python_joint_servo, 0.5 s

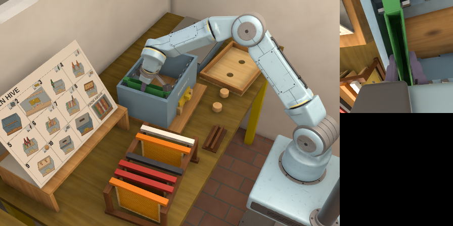R joints 16 44 34 82 -48 53 9, 698 44 175, 28 2 -96, 8 -100 0, 24. Torso joints 466. Camera 94 917 1125, 34 -61 -72, -87 -49 0
arm.servo_j([0.280, 0.776, 0.597, 1.440, -0.840, 0.932, 0.157])
arm.gripper.move(0.024)
torso.move(0.466)

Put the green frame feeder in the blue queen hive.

arm.servo_j([0.281, 0.780, 0.594, 1.453, -0.839, 0.903, 0.175])
arm.gripper.move(0.020)
